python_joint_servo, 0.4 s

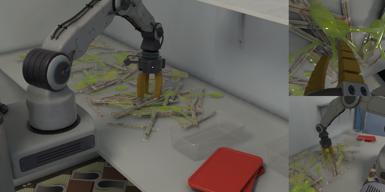R joints -23 63 71 56 45, 513 192 22, -15 -6 -99, -37 -92 12, 46. Torso joints 461. Camera -391 -1172 768, 50 76 -41, 83 -56 -3
arm.servo_j([-0.399, 1.096, 1.239, 0.969, 0.787])
arm.gripper.move(0.046)
torso.move(0.461)

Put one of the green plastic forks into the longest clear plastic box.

arm.servo_j([-0.407, 1.064, 1.314, 0.891, 0.966])
arm.gripper.move(0.037)
